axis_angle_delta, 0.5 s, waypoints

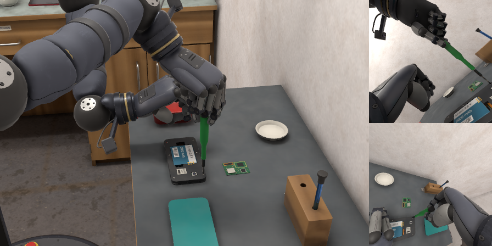R 492 -152 1023, 4 -1 -100, 94 -33 4, 2, tips 16 35 124, 16 59 125, 6 45 63, -10 43 56, -22 42 50. L 485 -37 961, 84 25 -49, -51 3 -86, 0, tips 21 -44 80, 18 -48 125, 6 -43 74, -10 -40 67, -22 -39 60. Base. Camera 509 -868 1489, -6 83 -56, 100 7 -1

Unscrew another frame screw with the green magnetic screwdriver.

right position: 0.0 0.0 0.1; gripper: 0.0; thumb: 0.4 2.6 -1.1; index: 0.5 -2.5 -1.2; middle: 0.0 0.0 0.0; ring: 0.0 -0.1 0.0; little: 0.0 0.0 0.0
left thumb: 0.0 0.0 -0.1; index: 0.0 0.0 0.0; middle: 0.0 0.0 0.0; ring: 0.0 0.0 0.0; little: 0.0 0.0 0.0
base: 0.0 0.0 0.0
